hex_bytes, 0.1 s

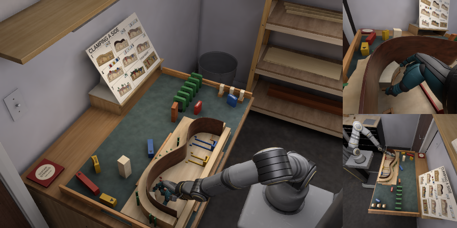R -44 1059 634, -55 81 -21, -36 0 93, 47, tips 13 -2 104, 12 80 105, 6 36 62. Base. Camera 1105, 0 69 72, 100 -1 0

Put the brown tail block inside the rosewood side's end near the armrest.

83B8007AF8008008007767FF8148008007ED800800800800800800800
